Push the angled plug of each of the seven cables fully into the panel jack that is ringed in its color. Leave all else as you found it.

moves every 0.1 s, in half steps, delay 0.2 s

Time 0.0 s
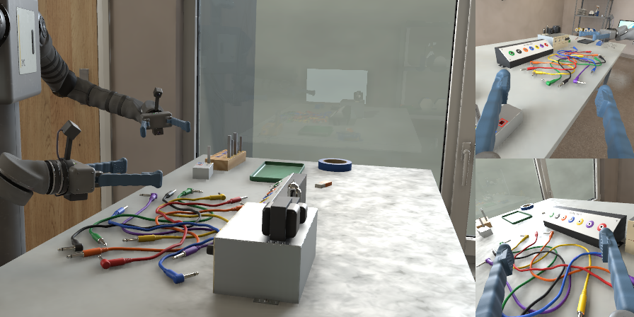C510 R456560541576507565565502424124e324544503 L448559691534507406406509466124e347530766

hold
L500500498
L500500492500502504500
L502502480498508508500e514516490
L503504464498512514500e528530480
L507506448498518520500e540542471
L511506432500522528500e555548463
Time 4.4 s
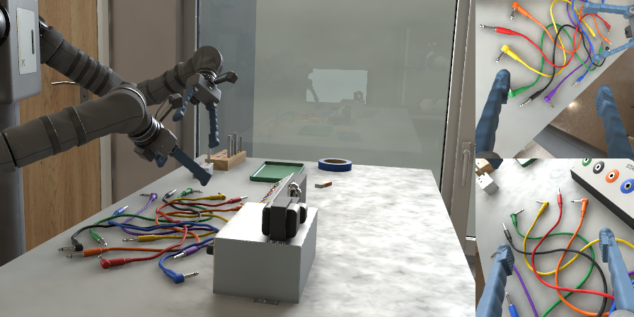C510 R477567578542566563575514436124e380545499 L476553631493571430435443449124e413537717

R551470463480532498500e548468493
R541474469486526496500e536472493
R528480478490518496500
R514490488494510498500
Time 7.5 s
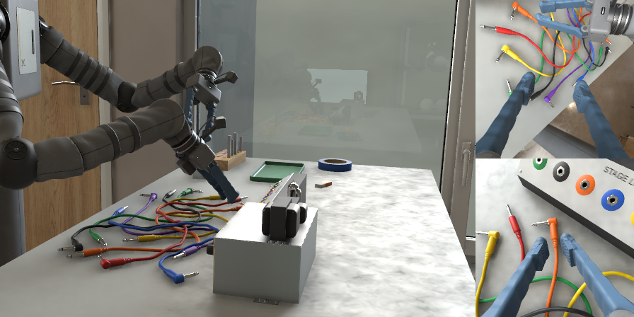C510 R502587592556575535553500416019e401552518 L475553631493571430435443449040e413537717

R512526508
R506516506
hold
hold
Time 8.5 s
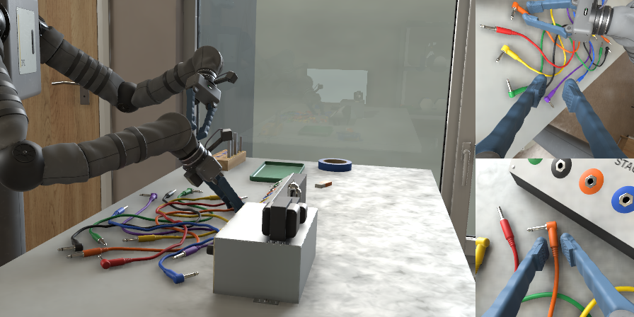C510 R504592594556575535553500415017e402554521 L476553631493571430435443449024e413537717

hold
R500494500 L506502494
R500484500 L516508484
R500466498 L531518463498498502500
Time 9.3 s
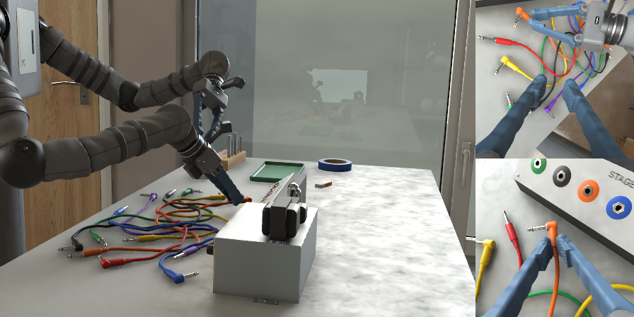C510 R504585594557574535555498416007e403551519 L484557622492570429437441450024e419535707

R474454478488468474500 L567538425498496500500
R474458478488466474500 L549534437
R476462480490468474500 L529532449
R482472484492476480500 L511532460500496498500
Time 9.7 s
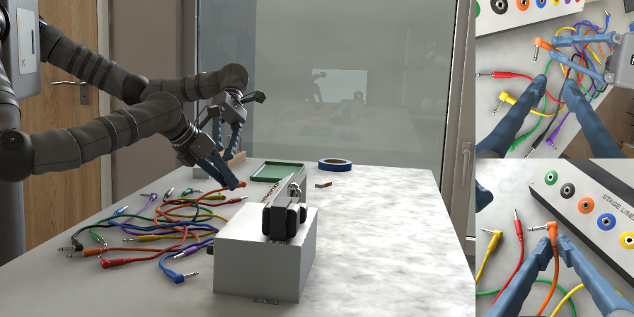C510 R500576590561568541567484427007e399546509 L496564609492568427438439450024e425528690

R488482490494484486500 L501530468
R492492496 L500522476
L500512488
R500498498500498500500 L500504494
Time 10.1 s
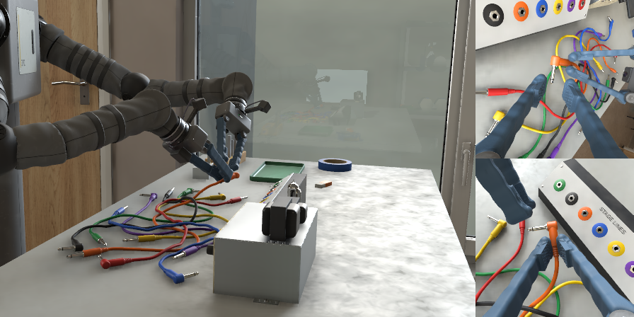C510 R497572588562564545573474436007e395543504 L497569602493568427439440449024e426528684

hold
hold
R500500500 L500500500
hold
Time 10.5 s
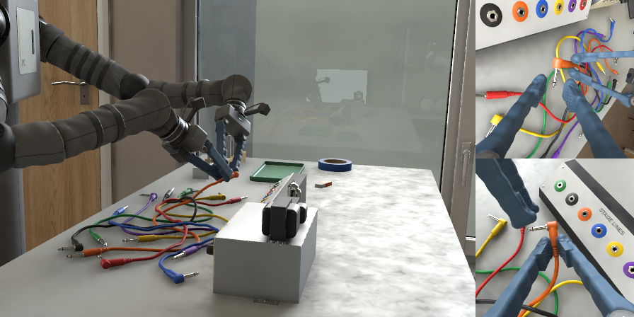C510 R497572588562564546573474437007e395543503 L497570602494568427439440449024e425528684

hold
hold
hold
hold
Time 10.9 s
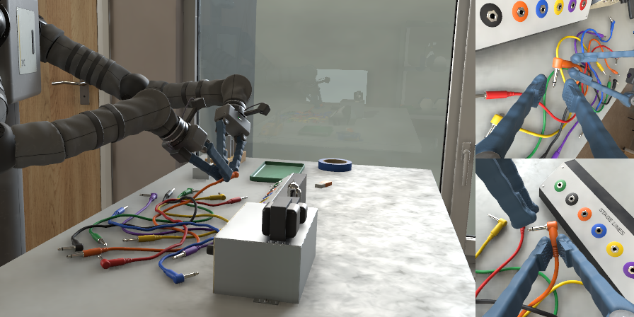C510 R497572588562564545573474437007e395543503 L497570602494568427439440449024e425528684

hold
hold
L500504496
L500510490498500500500
L500516482
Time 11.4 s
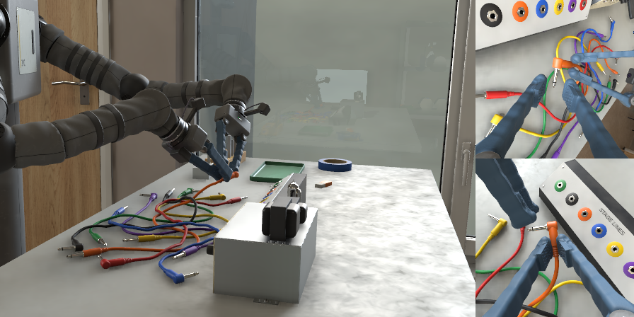C510 R497572588562564545573474437007e395543503 L497570602494568427439440449024e425528684

L500522476496502498500
L500520478
L500516482
L500508490498500498500
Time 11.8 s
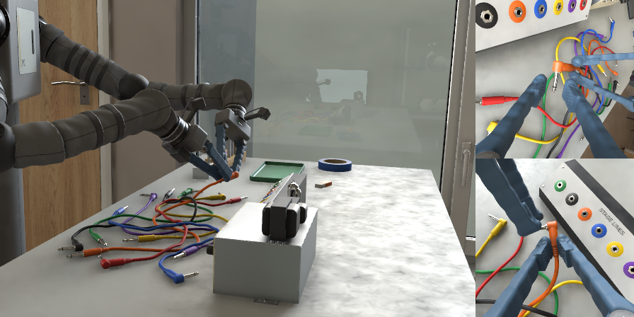C510 R497572588562564545573474437007e395543503 L497573598493567426438439451024e425529680

Le496508492
L500502500
L500500500500500500475
L500500500
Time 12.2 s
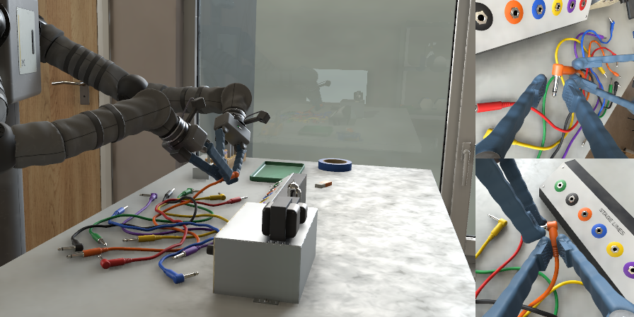C510 R497572588562564546573474437007e395543503 L497574597494566425437439451024e425529679

hold
hold
hold
hold
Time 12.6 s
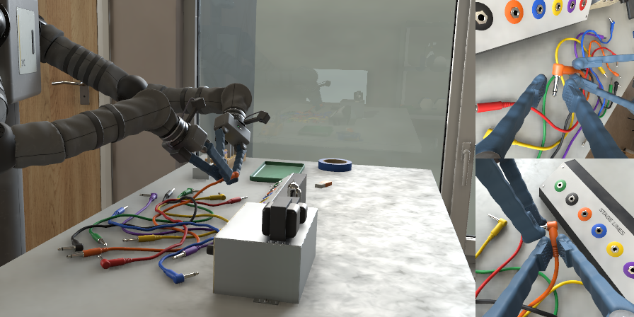C510 R497572588562564545573474437007e395543503 L497574597494566425437439451009e425529678

R500500500500500500512
hold
hold
hold
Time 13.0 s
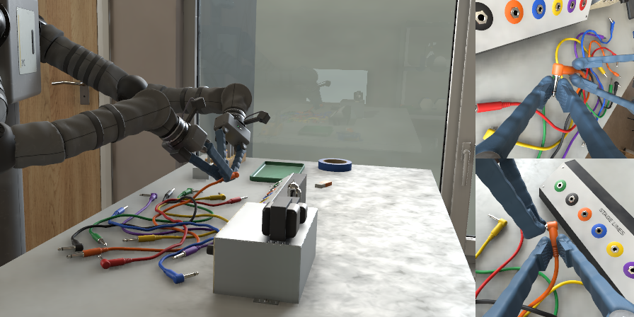C510 R497572588562564546573474437007e395543503 L497574597494566426437439451004e425529678

R498498500
R492492494
R484484488
R476476482500500502500 L500500500500502498500
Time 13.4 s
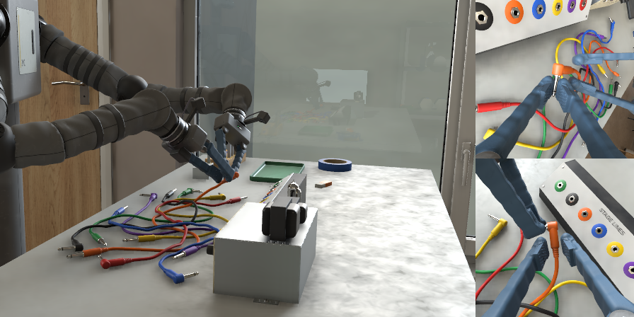C510 R497572588562564546573474437019e395542503 L497574597494566426437439451004e425529678

R474472480502500504506 L500500500500504494500
R484482484506498510500 L504500500502508484500
R498494492510496514500 L506502500502514474500
R512502498512494518500 L510502502501518466500
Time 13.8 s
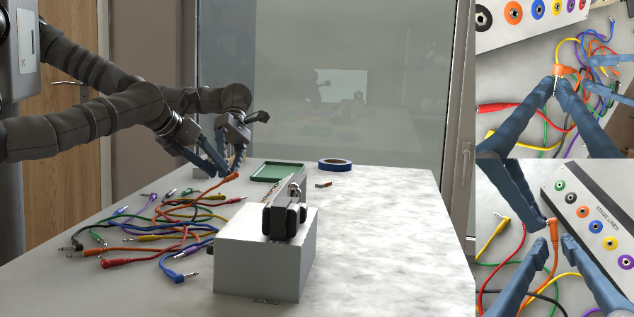C510 R493568585560565546574477437019e393539499 L497574597495567426434442452004e424530679

R516504502514494522500 L510504502501520462500
R518504504514494522500 L510502502503522460500
R518502504514492522500 L510504502503522460500
R516500504516490520500 L510502500503522458500
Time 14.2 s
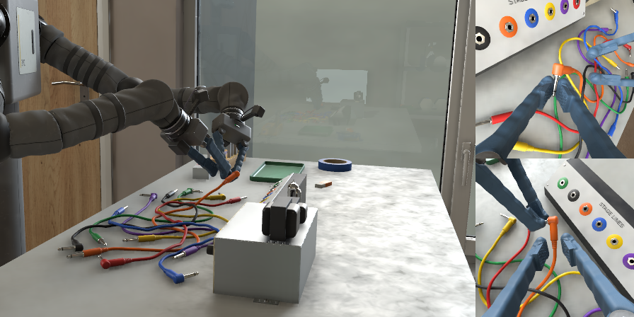C510 R495568584550568553578491438025e397537500 L499575597501569427418459460004e423532681

R516500504516488520500 L510504502501522458500
R516500504516488520500 L510502502501522458500
R516498504514488520500 L510504502503522460500
R516496504514486518500 L510504500503522460500e488518508
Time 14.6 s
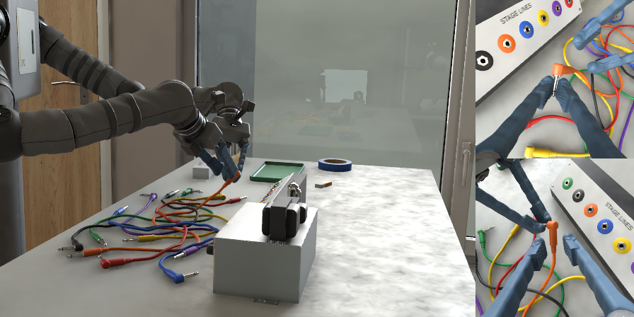C510 R498568585538568563582507443025e402536502 L501575598509569428406483472004e422534684

R514494502514486518500 L512504500503522460500
R514494502514484518500 L512504500501522458500
R512492504514484518500 L512504502503522458500
R512494506514484516500 L510504502503522460500
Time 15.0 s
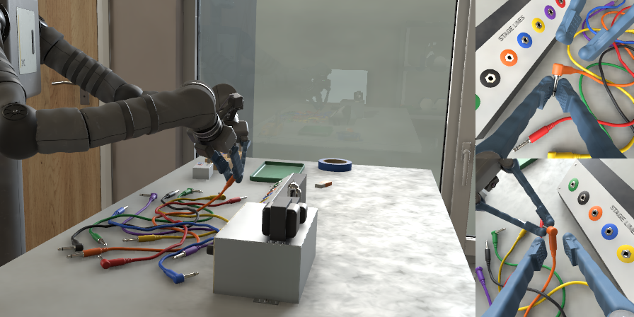C510 R501568586524566571585521452025e409535506 L503576598516568428401508485004e420537686

R512496510512484512500 L508502500501520464500
R510506518508488508500 L506502500502514474500
R508510522504492506500 L504502502500508484500
R504512520 L502502500500504492500
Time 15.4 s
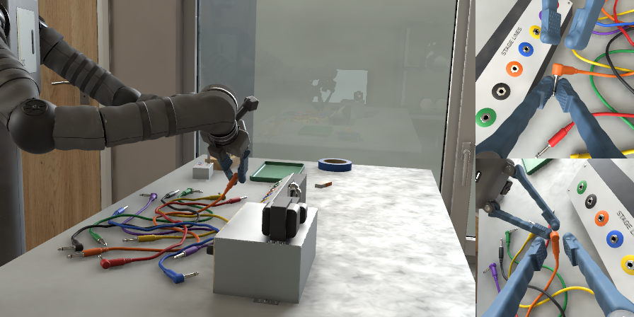C510 R503567587512561578587531462025e416533511 L505577598522565427404529497004e419539688

hold
L500500500
hold
R500500500
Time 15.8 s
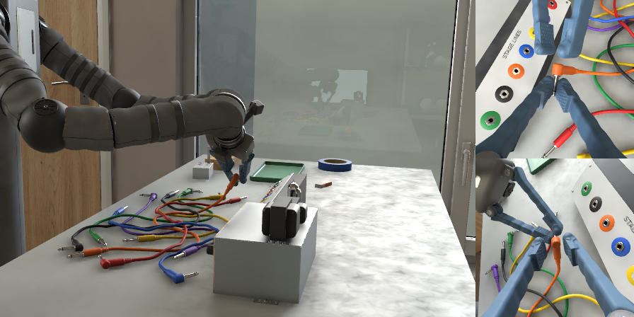C510 R503569590510561579587533463025e418534514 L505577598523564427406533499004e418540688

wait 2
R500504504502500502500
R502508510
R502516520504502506500
R504520524504504508500
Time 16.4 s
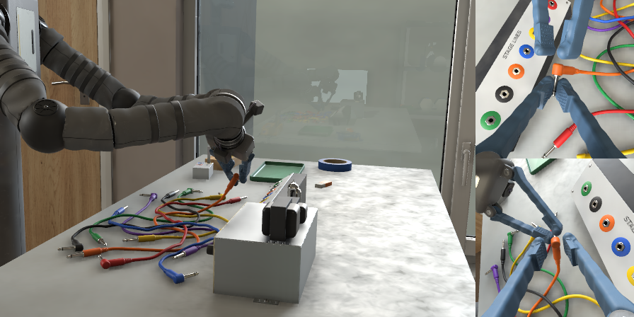C510 R503569591509561579587534464025e418534514 L505577598523564427405533499004e418540688

R504520522504504508500
R502514516502502506500
R502508508
hold
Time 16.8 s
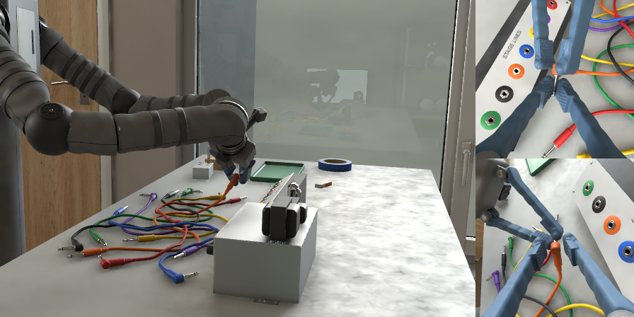C510 R504572594508559580585539463025e419536517 L505577598523564427405533499004e418540688

hold
R500500502500500500475
hold
hold
hold
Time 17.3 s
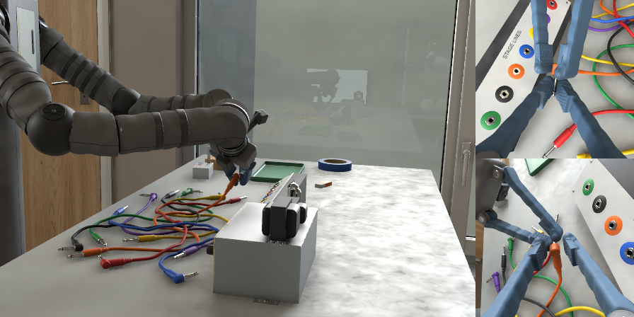C510 R504573595508559580584539463025e419536518 L505577598523564427405533499004e418540688

hold
hold
L500500500500500500513
hold
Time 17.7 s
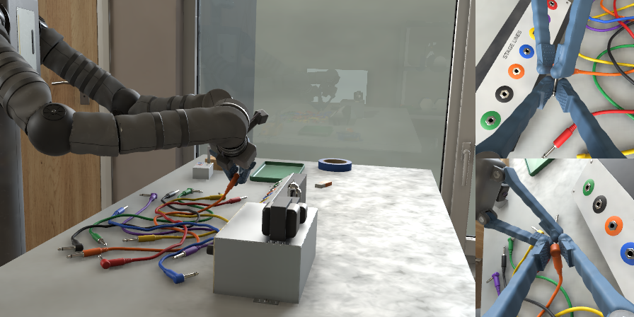C510 R504573595508559580584539463012e419536518 L505577598523564427405533498004e418540688

hold
hold
hold
L498494508
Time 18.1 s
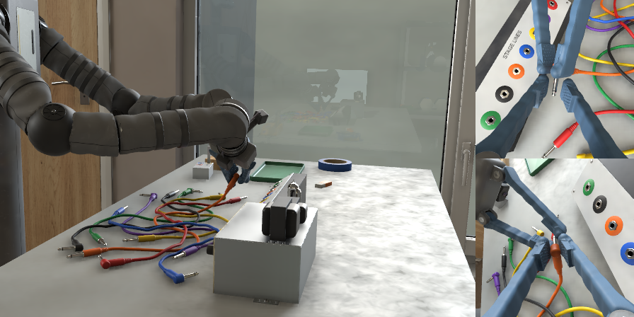C510 R504573595508559580584539463012e419536518 L505577598523564427405533498019e418540688

L494484518
R500500500500502500500 L489470536502496502500
R500498500498504500500 L483458548502490504500
R504496498496512502500 L479454552502480508500e483514556
